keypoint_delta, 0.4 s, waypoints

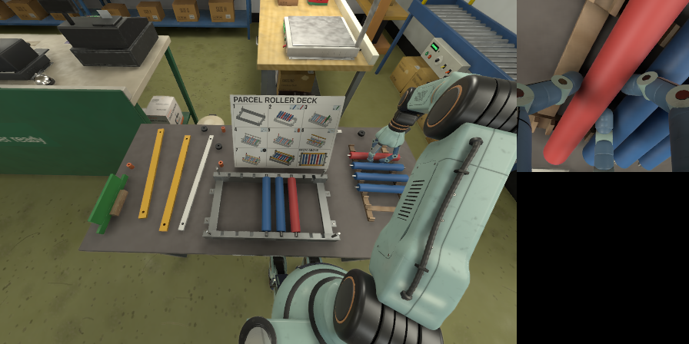R 506 614 425, -1 98 -20, -6 -20 -98, 37, tips 0 -29 147, 21 14 146, -21 14 146. Base. Head 1 60. Camera 645, 0 87 50, 100 0 0

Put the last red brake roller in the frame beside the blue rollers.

R469449490499497485502503515t500506498i497496498m504496498 B500500500 E499500
